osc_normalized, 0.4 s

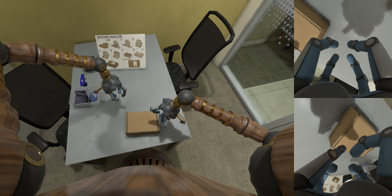R 433 -92 144, 3 37 -93, 7 92 37, 15, tips 0 0 179, 34 0 132, 0 34 132, -34 0 133. L 577 208 159, -15 -22 -96, 4 97 -23, 40, tips 0 30 179, 30 0 179, 0 -30 179, -30 0 179. Base. Head 0 62. Camera 102 0 1005, 47 0 -88, 0 -100 0

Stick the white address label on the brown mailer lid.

[-0.004, 0.000, 0.002, 0.000, 0.000, 0.000, 0.85, 0.000, 0.000, 0.000, 0.000, 0.000, 0.000, 0.000, 0.000, 0.000, 0.000, 0.000, 0.000, 0.026, 0.018, 0.003, 0.035, -0.007, -0.042, 0.59, 0.000, 0.000, 0.000, 0.000, 0.000, 0.000, 0.000, 0.000, 0.000, 0.000, 0.000, 0.000, 0.002, 0.000, 0.000, 0.000, 0.000]
